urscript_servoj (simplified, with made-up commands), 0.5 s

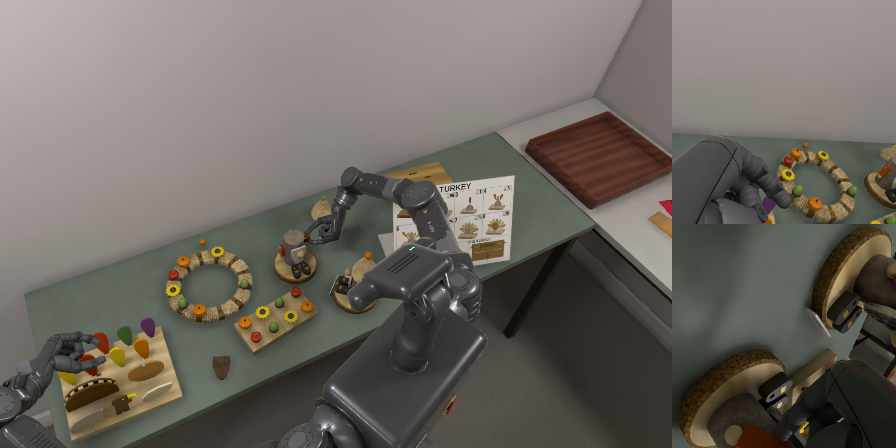R joints 77 48 -114 42 -20 81 -44, 526 -347 100, 54 74 -40, -79 29 -53, 5, tips 16 32 124, 16 59 126, 7 45 62, -10 43 55, -22 42 51. L joints 51 50 -18 67 109 -88 4, 510 331 331, -28 -77 -57, -94 34 0, 17, tips 15 -25 124, 15 -70 126, 6 -44 74, -9 -40 66, -22 -39 60. Torso joints 386. Base. Camera -154 457 1374, 39 -53 -75, -75 -66 7
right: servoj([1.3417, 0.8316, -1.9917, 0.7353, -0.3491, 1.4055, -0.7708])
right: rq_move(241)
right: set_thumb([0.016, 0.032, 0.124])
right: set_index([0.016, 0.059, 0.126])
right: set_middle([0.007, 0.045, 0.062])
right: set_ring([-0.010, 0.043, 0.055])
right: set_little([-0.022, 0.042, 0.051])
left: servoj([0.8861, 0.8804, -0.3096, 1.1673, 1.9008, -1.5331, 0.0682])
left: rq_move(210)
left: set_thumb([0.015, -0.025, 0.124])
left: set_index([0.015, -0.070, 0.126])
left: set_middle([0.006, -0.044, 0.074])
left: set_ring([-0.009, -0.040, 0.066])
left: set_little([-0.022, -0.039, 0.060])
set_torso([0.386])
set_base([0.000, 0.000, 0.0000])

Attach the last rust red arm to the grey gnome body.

right: servoj([1.3417, 0.8304, -1.9875, 0.7598, -0.3386, 1.3827, -0.7263])
right: rq_move(255)
right: set_thumb([0.016, 0.041, 0.121])
right: set_index([0.017, 0.050, 0.123])
right: set_middle([0.006, 0.045, 0.063])
right: set_ring([-0.011, 0.043, 0.055])
right: set_little([-0.021, 0.041, 0.051])
left: set_thumb([0.016, -0.025, 0.124])
left: set_index([0.014, -0.070, 0.126])
left: set_middle([0.006, -0.044, 0.073])
set_base([0.000, 0.000, 0.0002])
